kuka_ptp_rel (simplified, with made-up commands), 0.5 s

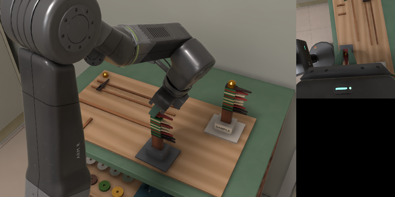R joints 18 24 90 30 70 75, 471 -84 1021, 12 46 -88, 97 -25 0, 16. Torso joints 447. Base. Camera -165 -300 1655, 70 26 -66, 31 -95 -4

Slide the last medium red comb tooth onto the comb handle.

PTP_REL {A1 0.05, A2 0.68, A3 0.58, A4 0.23, A5 -1.02, A6 -0.68}
GRIP(30.5)
